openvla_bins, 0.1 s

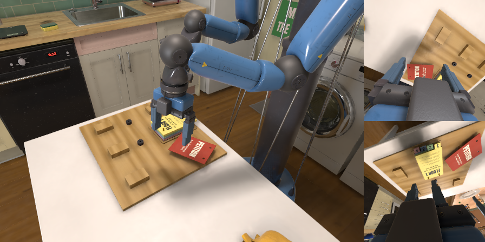R -20 -137 883, -29 88 37, 47 47 -75, 37. L -30 31 655, -8 84 54, -81 -37 46, 94. Base. Camera 612, -1 -79 -62

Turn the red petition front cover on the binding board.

128 128 128 128 128 128 99 137 132 148 130 126 123 255 128 128 128
